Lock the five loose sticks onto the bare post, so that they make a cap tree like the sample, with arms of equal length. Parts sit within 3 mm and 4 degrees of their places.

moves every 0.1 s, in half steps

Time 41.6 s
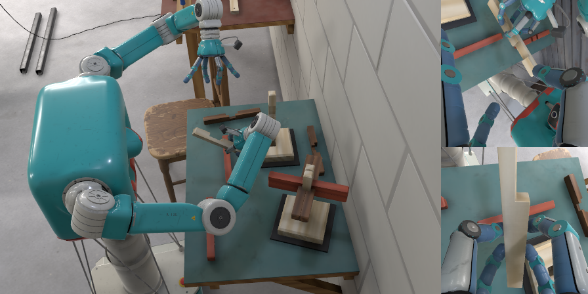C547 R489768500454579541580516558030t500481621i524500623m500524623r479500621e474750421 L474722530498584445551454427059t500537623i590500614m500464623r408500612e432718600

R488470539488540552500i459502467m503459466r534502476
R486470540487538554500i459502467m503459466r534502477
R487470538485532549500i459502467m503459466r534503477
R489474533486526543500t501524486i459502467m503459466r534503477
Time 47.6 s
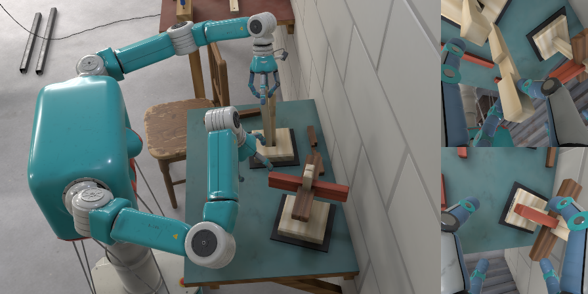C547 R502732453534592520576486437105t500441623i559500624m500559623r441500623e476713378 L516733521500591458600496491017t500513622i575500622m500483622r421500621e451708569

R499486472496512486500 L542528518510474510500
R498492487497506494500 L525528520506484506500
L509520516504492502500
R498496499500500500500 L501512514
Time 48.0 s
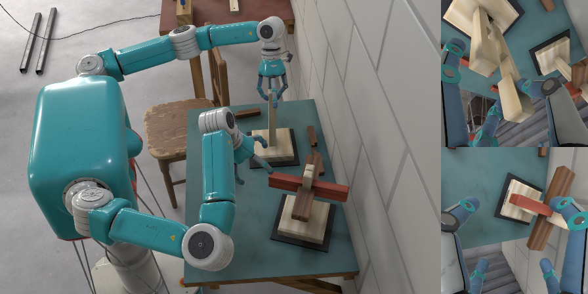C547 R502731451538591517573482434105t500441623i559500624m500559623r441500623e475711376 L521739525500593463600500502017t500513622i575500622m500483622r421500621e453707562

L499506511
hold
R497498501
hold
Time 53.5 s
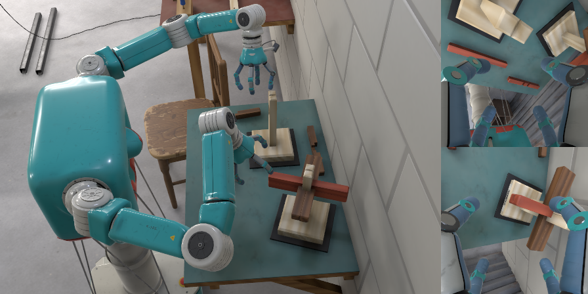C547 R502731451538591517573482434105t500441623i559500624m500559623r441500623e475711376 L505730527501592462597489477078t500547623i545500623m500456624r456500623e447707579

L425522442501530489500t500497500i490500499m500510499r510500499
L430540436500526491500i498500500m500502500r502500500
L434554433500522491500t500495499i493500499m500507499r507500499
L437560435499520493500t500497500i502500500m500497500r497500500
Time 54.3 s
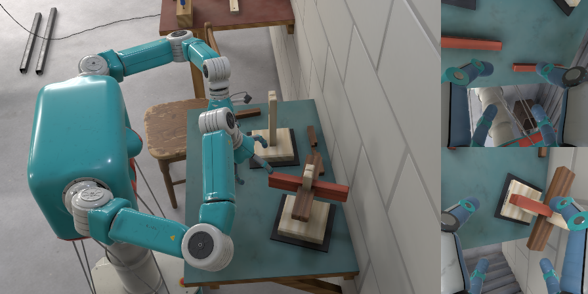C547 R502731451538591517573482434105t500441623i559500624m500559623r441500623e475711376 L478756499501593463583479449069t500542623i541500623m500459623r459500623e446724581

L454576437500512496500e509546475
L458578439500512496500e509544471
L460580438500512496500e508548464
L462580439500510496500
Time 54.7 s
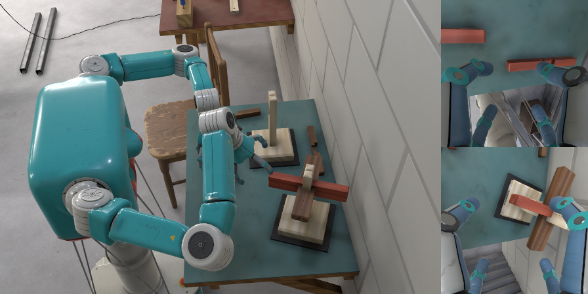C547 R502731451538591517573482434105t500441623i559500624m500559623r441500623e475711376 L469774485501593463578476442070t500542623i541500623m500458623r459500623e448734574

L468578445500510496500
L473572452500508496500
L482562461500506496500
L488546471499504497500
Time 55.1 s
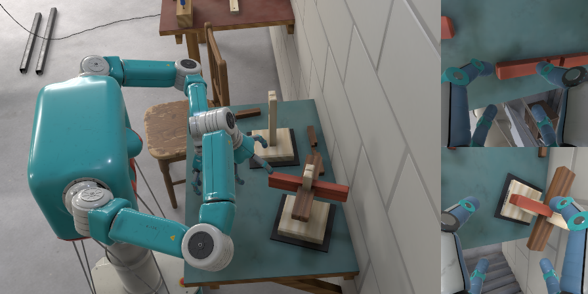C547 R502731451538591517573482434105t500441623i559500624m500559623r441500623e475711376 L464789475501593463573474437070t500542623i541500623m500458623r459500623e448743566

L493528483
L497514494
hold
L498500499
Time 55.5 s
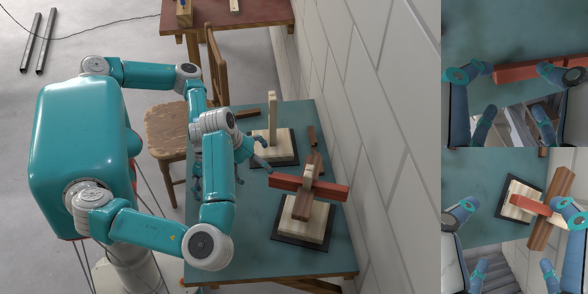C547 R502731451538591517573482434105t500441623i559500624m500559623r441500623e475711376 L464793473501593463573474437070t500542623i541500623m500458623r459500623e448746564

L500498500
hold
L498498499t500495500i495500500m500505500r505500500
L498502499500502500500
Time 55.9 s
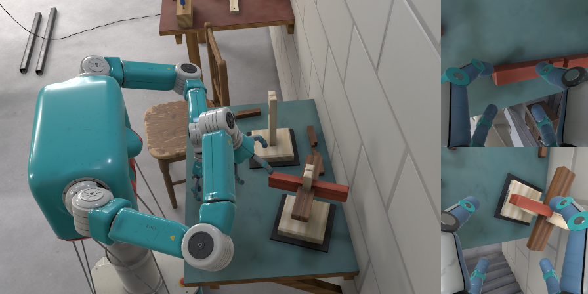C547 R502731451538591517573482434105t500441623i559500624m500559623r441500623e475711376 L464793473501593463573474437066t500540624i540500623m500460623r460500623e448746564

L497510496t500494500i495500500m500505500
L498518495t500494500i495500500m500505500r505500500
L499524493501500498500t500494500i495500500m500505500r505500500
L498528492t500494500i495500500m500505500r505500500
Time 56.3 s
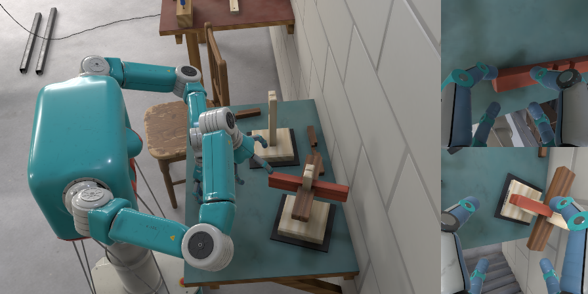C547 R502731451538591517573482434105t500441623i559500624m500559623r441500623e475711376 L464798472501593463573474436053t500532624i534500623m500466623r466500623e448748563

L497530489t500494500i495500500m500505500r505500500
L498526490t500494500i495500500m500505500r505500500
L499520493t500494500i495500500m500505500r505500500
L498512495t500494500i495500500m500505500r505500500
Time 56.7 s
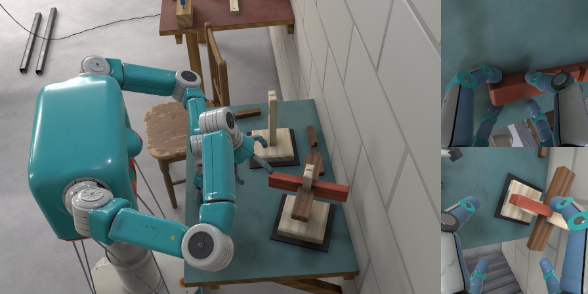C547 R502731451538591517573482434105t500441623i559500624m500559623r441500623e475711376 L464803470501593463573474436041t500526624i528500623m500471623r471500623e447751561

L498506495t500496500i495500500m500505500r505500500
L499502497t500500499i495500500m500505500r505500500
L498500499i495500500m500501500r505500500
Li495500500m500499500r499500500
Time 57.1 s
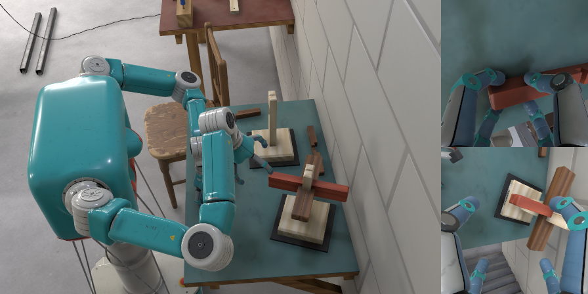C547 R502731451538591517573482434105t500441623i559500624m500559623r441500623e475711376 L464804470501593463573474436037t500525623i524500624m500474623r475500623e447752560

Lt500496499i495500499m500505499r505500499
Lt500483493i479500489m500522490r522500489
Lt500473485i465500475m500536477r537500476
Lt500470481i460500468m500541469r540500469
Lt500476486i466500476m500535477r535500477
Lt500481490i471500483m500530483r530500483
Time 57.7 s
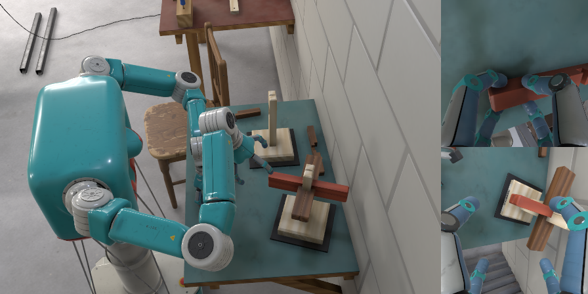C547 R502731451538591517573482434105t500441623i559500624m500559623r441500623e475711376 L464804470501593463573474436030t500521622i521500622m500477622r477500622e447752560

Li471500482
L500494500
L500488500
L499478502502498501500
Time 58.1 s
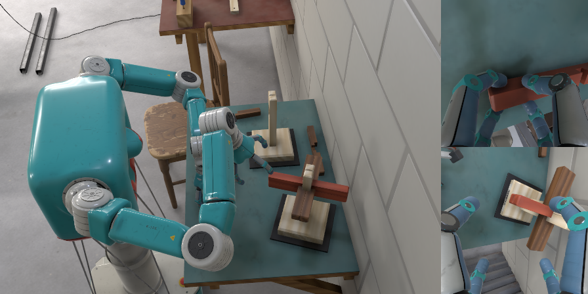C547 R502731451538591517573482434105t500441623i559500624m500559623r441500623e475711376 L464803470501593463573474437030t500521622i521500622m500477622r477500622e447752560

L497462505502492501500
L497446514501480498500
L498432526501466498500t500479488i469500480m500532480r531500480
L497424539501454498500t500476486i466500477m500535477r535500477
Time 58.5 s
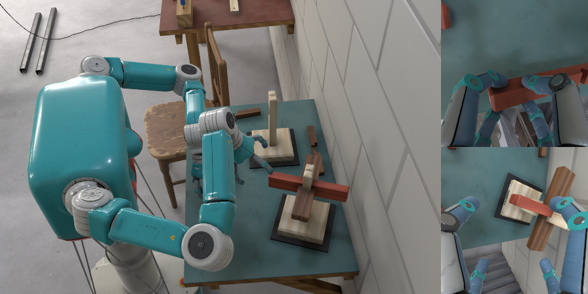C547 R502731451538591517573482434105t500441623i559500624m500559623r441500623e475711376 L464791474509593465584474451030t500521622i521500622m500477622r477500622e448747563

L498422551502442496500t500474484i463500473m500538473r538500473
L497422564503434499500t500473482i462500471m500539471r539500471
L496426575500430500500m500539470
L494432583498430499500
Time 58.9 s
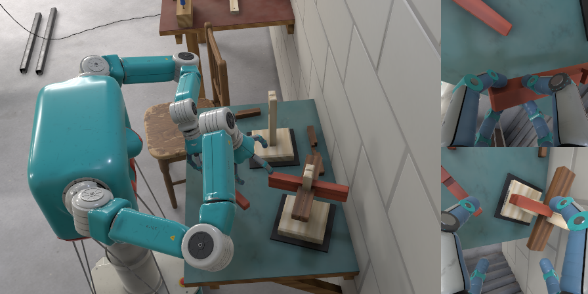C547 R502731451538591517573482434105t500441623i559500624m500559623r441500623e475711376 L464775490525593475596473497030t500521622i521500622m500477622r477500622e447740572

L491438590498432499500
L486444594497434501500
L481452599497436501500e472464562
L480460598498440499500e467446566
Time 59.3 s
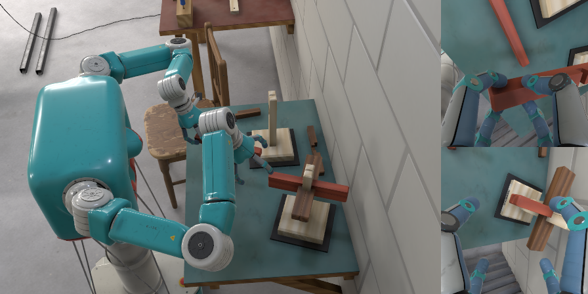C547 R502731451538591517573482434105t500441623i559500624m500559623r441500623e475711376 L461764511535593489586473544030t500521622i521500622m500477622r477500622e442734585

L480466593498446499500e461442565
L484474582500452500500e460446563
L496486563500464500500e465464545
L507496542500478500500
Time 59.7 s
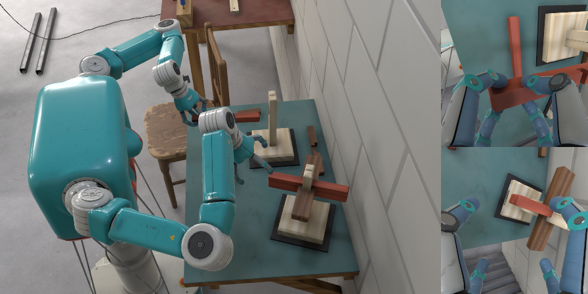C547 R502731451538591517573482434105t500441623i559500624m500559623r441500623e475711376 L460760528537593500567473569030t500521622i521500622m500477622r477500622e434723598

L517502523500488500500
L521504511
L515502501i462499471m501539470r539499470
L510500498
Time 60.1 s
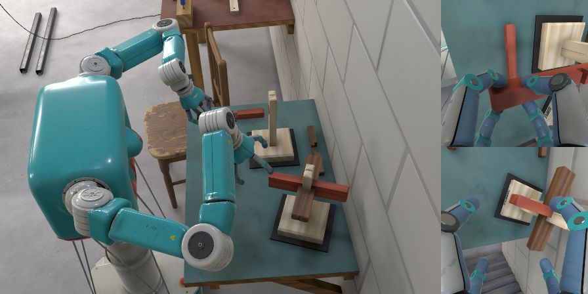C547 R502731451538591517573482434105t500441623i559500624m500559623r441500623e475711376 L464761530537593501565474572030t500521622i521500622m500477622r477500622e432723600

Li462499472m501539470r539499471
Li462499472m501539470r539499471
Li462499472m501539470r539499471
Li462499472m501539470r539499471
Li462499472m501539470r539499471
L500498500i462498472m501539470r539499471
L502500501i462498472m501539470r539498471
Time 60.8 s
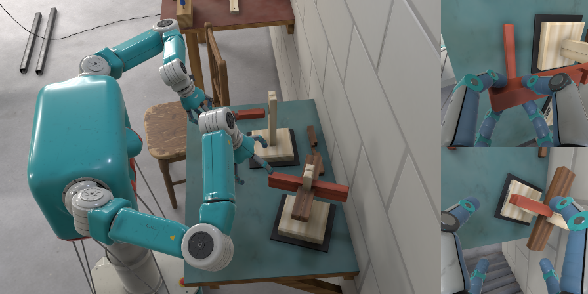C547 R502731451538591517573482434105t500441623i559500624m500559623r441500623e475711376 L464761530537593501565473571030t500521622i521500622m500477622r477500622e432724600

L504502502i462498472m501539470r539498470
L505500503501500498500i462498472m501539470r539498470
L508500502i462498472m501539470r539498470
L509500500i462498472m501539470r539498470
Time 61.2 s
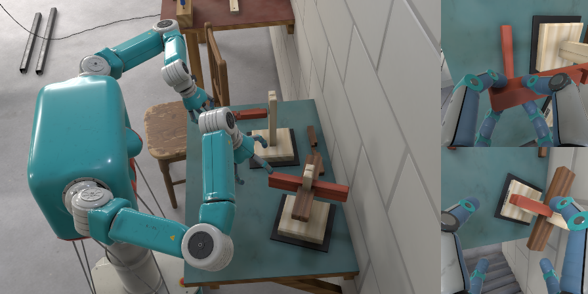C547 R502731451538591517573482434105t500441623i559500624m500559623r441500623e475711376 L466762530537593501565473571030t500521622i521500622m500477622r477500622e432724600

L509498500i462498472m501539470r539498470
L508496502i462498472m501539470r539498470
L506496501i462498472m501539470r539498470
L507498499i462498472m501539469r539498470
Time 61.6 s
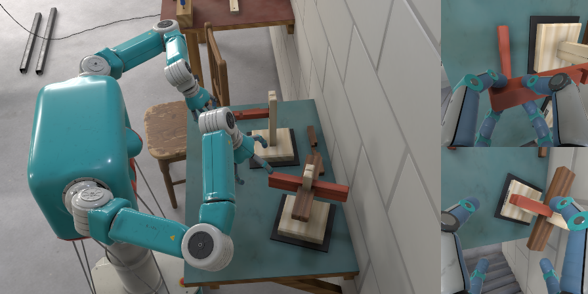C547 R502731451538591517573482434105t500441623i559500624m500559623r441500623e475711376 L468762531537593501565473571030t500521622i521500622m500477622r477500622e432724600

L505498498i463498472m501539469r539498470
Li463498472m501539470r539498471
L500496500i463498472m501539469r539498470
Li463498472m501539469r539498470
Li463498472m501539469r539498470
Li463498472m501539469r539498470
L502496501i463498472m501539469r539498470
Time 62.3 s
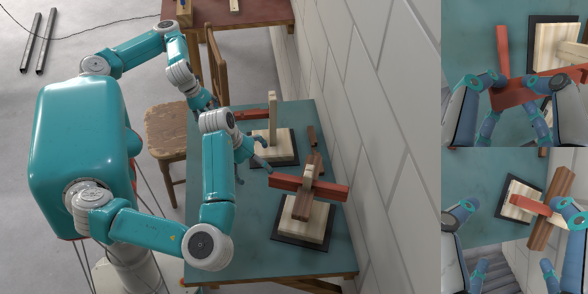C547 R502731451538591517573482434105t500441623i559500624m500559623r441500623e475711376 L469762530537593501565473571030t500521622i521500622m500477622r477500622e433724599

L509496500i463498472m501539469r539498470
L518498500i463498472m501540469r539498470
L529498502i463498472m501540469r539498470
L538496502i463498472m501540469r539498470
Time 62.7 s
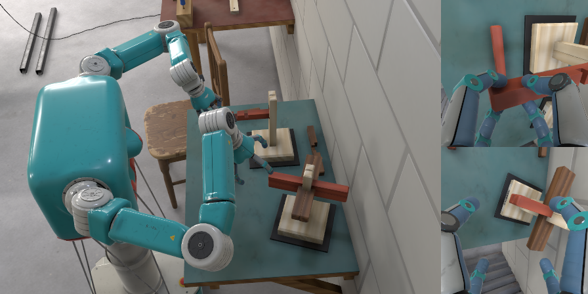C547 R502731451538591517573482434105t500441623i559500624m500559623r441500623e475711376 L473762531537593501565473571030t500521622i521500622m500477622r477500622e433725598

L543496500i463497472m501540469r539498470
L545496501i463497472m501540469r539498470
L542498502t500473483i463497472m501540469r539498470
L542498502i463497472m501540469r539497470
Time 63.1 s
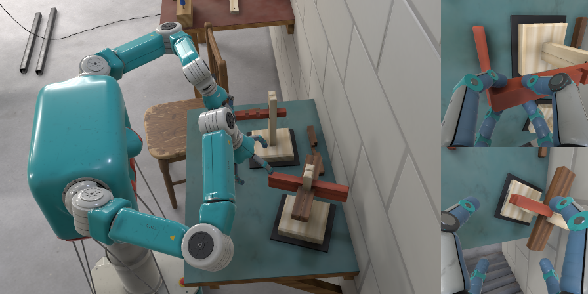C547 R502731451538591517573482434105t500441623i559500624m500559623r441500623e475711376 L483762531537593501565473571030t500521622i521500622m500477622r477500622e436725596

L542496502i463497472m501540469r539497470
L542496502i463497472m501540468r539497470
L542498502i463497472m501540468r539497470
L540498501i463497472m501539469r539497470
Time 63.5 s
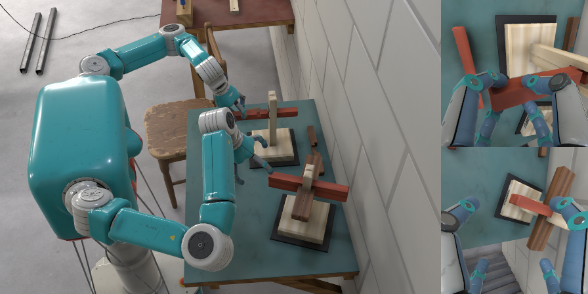C547 R502731451538591517573482434105t500441623i559500624m500559623r441500623e475711376 L493762531537593501565473571030t500521622i521500622m500477622r477500622e438725593

L533496502i463497472m501540469r539497470
L524498501i463497472m501540469r539497470
L513500500i463497472m501540468r539497470
L504500500i463497473m501540469r539497470
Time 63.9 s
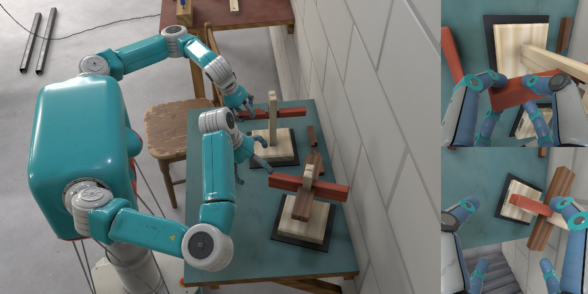C547 R502731451538591517573482434105t500441623i559500624m500559623r441500623e475711376 L499763531537593501565473571030t500521622i521500622m500477622r477500622e440725590

L500500500i463497473m502540469r539497470
L497500501i463497473m502539469r539497470
Li463497472m502539469r539497470
Li463497473m502539469r539497470
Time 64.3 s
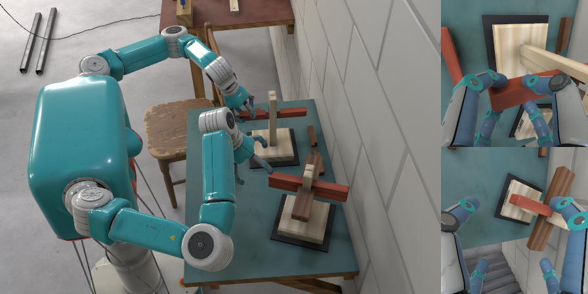C547 R502731451538591517573482434105t500441623i559500624m500559623r441500623e475711376 L499763531538593501565473571030t500521622i521500622m500477622r477500622e440725590

Li463497473m502540469r539497470
Li463497473m502540469r539497470
Lt500483491i475498486m501527484r527498485
Lt500497499i495500498m500505498r505500498
Lt500501500i501500500m500499500r499500500
Lt500502500i502500500m500498500r498500500
Lt500503500i503500500m500497500r497500500
Lt500506500i507500500m500494500r494500500
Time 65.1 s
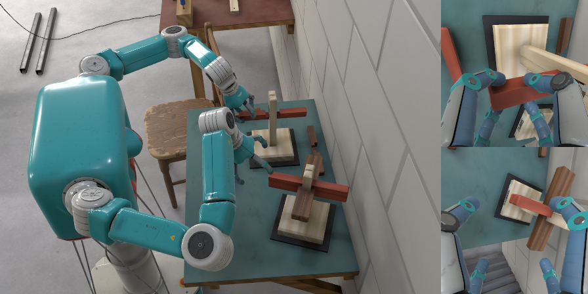C547 R502731451538591517573482434105t500441623i559500624m500559623r441500623e475711376 L499763531538593501565473571036t500524622i524500623m500474622r474500623e440725591

Lt500510500i511500500m500490500r491500500
Li510500500r492500500
Lt500505500i506500500m500496500r495500500
Lt500502500
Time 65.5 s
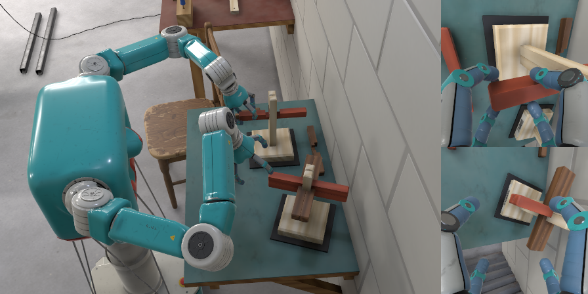C547 R502731451538591517573482434105t500441623i559500624m500559623r441500623e475711376 L499763531538593501565473571054t500533622i534500623m500466623r466500623e440725591

Lt500500501
Lt500500501m500500501
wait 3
L496492500t500507500i507500501m500494500r494500501
L494484499t500508500m500493500r492500501
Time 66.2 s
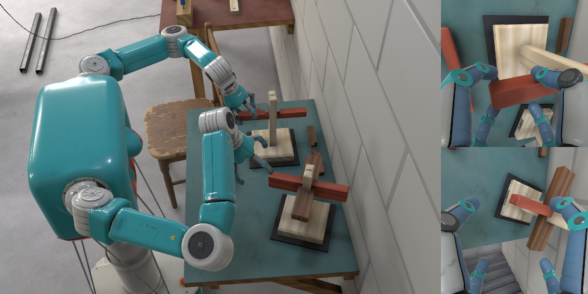C547 R502731451538591517573482434105t500441623i559500624m500559623r441500623e475711376 L499763531538593501565473571059t500536623i537500623m500464624r464500623e440725591

L489472499i507500500r493500500
L486462501498498499500
L484454509494488499500
L482452520488478501500
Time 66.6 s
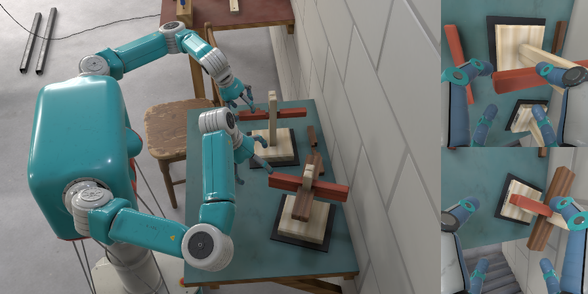C547 R502731451538591517573482434105t500441623i559500624m500559623r441500623e475711376 L496754533538593500560475576068t500541623i542500623m500459623r458500623e439722592

L489458533481468501500
L496466546476456503500
L499474556473448504500e468494535
L502482564470444505500
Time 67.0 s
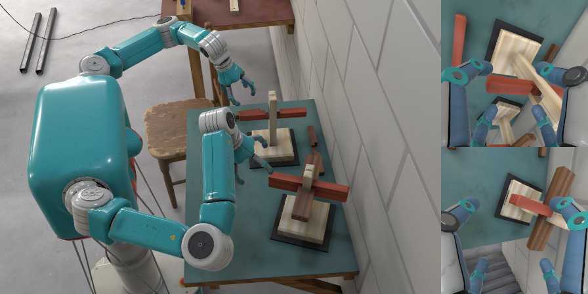C547 R502731451538591517573482434105t500441623i559500624m500559623r441500623e475711376 L496748543536593496531492595069t500541623i542500623m500459623r458500623e434720598

L506490569471442507500
L511498574470440509500
L513504577471440512500
L514508580473442513500
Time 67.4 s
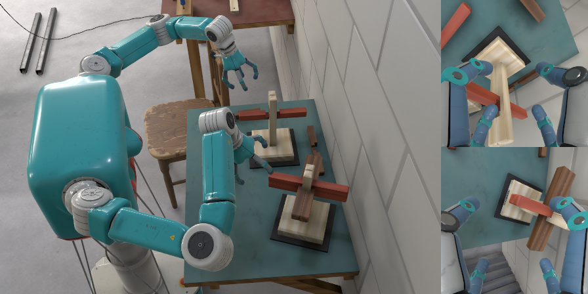C547 R502731451538591517573482434105t500441623i559500624m500559623r441500623e475711376 L498749560532594490485515598069t500541623i542500623m500459623r458500623e427721605

L515514583474444515500
L516520585474442515500
L519522587475442516500
L518524586478444520500
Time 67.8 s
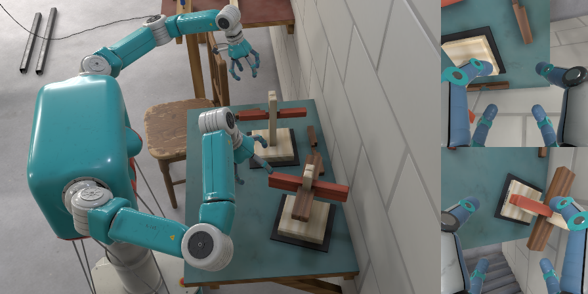C547 R502731451538591517573482434105t500441623i559500624m500559623r441500623e475711376 L503753579525596484442528577069t500541623i542500623m500459623r458500623e423723607

L515524574481450519500
L513522561485460515500
L507514542492472511500
L502506526496482507500
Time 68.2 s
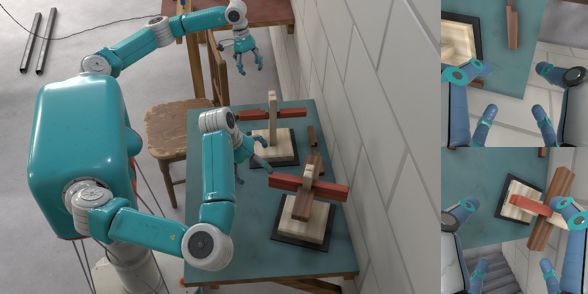C547 R502731451538591517573482434105t500441623i559500624m500559623r441500623e475711376 L505758591519596480421527555069t500541623i542500623m500459623r458500623e425724606

L501500512498492504500
L501498503
hold
hold
hold
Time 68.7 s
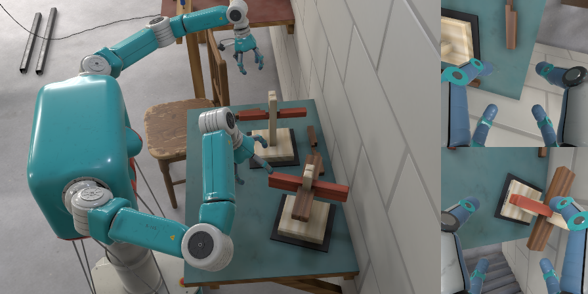C547 R502731451538591517573482434105t500441623i559500624m500559623r441500623e475711376 L506759592518596480419526553069t500541623i542500623m500459623r458500623e426724605

hold
B504500495
B517500481
R501498498 B531499462
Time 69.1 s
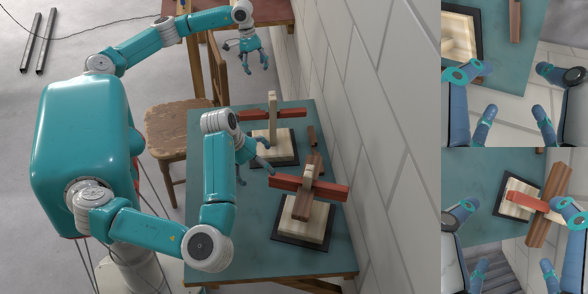C547 R506731448539591516571481432105t500441623i559500624m500559623r441500623e476711374 L514758588518596479421527556069t500541623i542500623m500459623r458500623e431724605

L509502496 B540498450
B542498447
R496496498 B536496460
R498498499 B522494484
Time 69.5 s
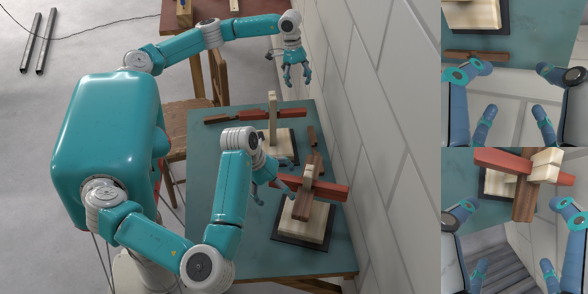C547 R517732430541591509558482421105t500441623i559500624m500559623r441500623e474711363 L549759567513596477432526569069t500541623i542500623m500459623r458500623e470724598

R492494502 L489492503
hold
hold
hold
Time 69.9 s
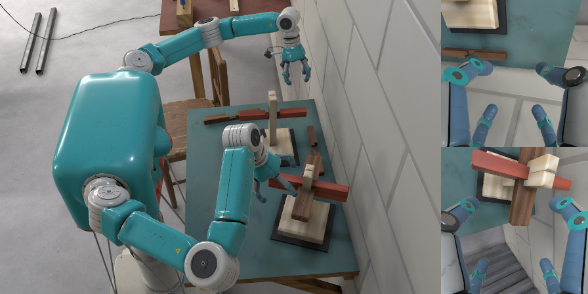C547 R518731433541591510560482422105t500441623i559500624m500559623r441500623e478711364 L546758571514596477430526567069t500541623i542500623m500459623r458500623e470724599

L504500497
hold
hold
hold
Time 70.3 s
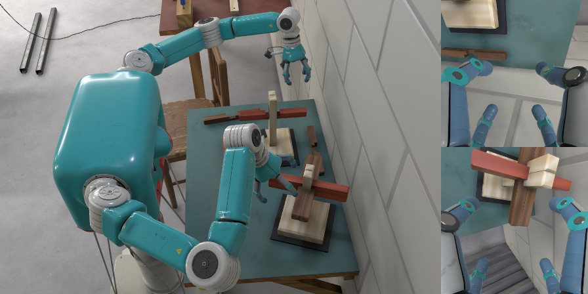C547 R518731433541591510560482422105t500441623i559500624m500559623r441500623e478711364 L546758571514596477430526567069t500541623i542500623m500459623r458500623e470724599

hold
hold
L501504494500500496500 B500500500
L507516483500500491500
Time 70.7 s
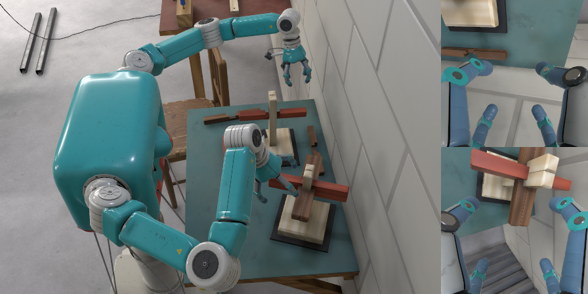C547 R518731433541591510560482422105t500441623i559500624m500559623r441500623e478711364 L547760570517596477431528567069t500541623i542500623m500459623r458500623e470725599

L513534471501500489500
L521548461502500488500
L525564450501500489500
L526576443
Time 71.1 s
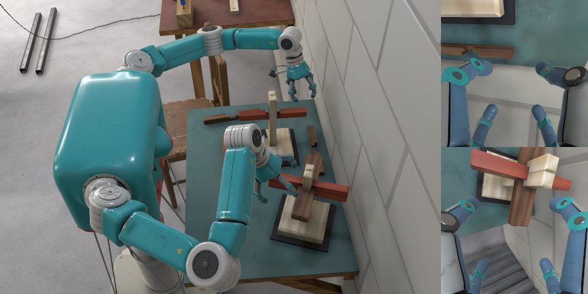C547 R518731433541591510560482422105t500441623i559500624m500559623r441500623e478711364 L552772561523595478433532567069t500541623i542500623m500459623r458500623e471731597

L523580444499500502500
L520576450498500508500
L516566461499500511500
L511552472501500512500
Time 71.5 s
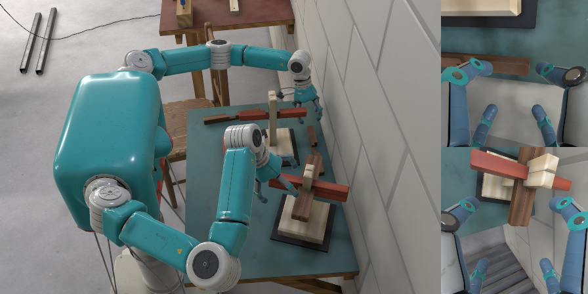C547 R519731433541591510560482422105t500441623i559500624m500559623r441500623e478711364 L557789551517596477431528567069t500541623i542500623m500459623r458500623e477738585

L504532484501500507500
L502518492
L499508497
hold
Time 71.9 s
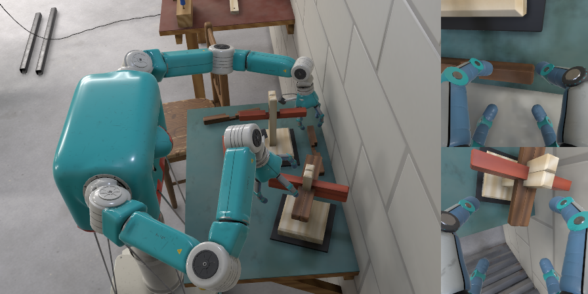C547 R519731433541591510560482422105t500441623i559500624m500559623r441500623e478711364 L557793549515596477430527567069t500541623i542500623m500459623r458500623e479740581

hold
hold
L500500500497500501500t500495500i495500500m500505500r505500500
L500506500
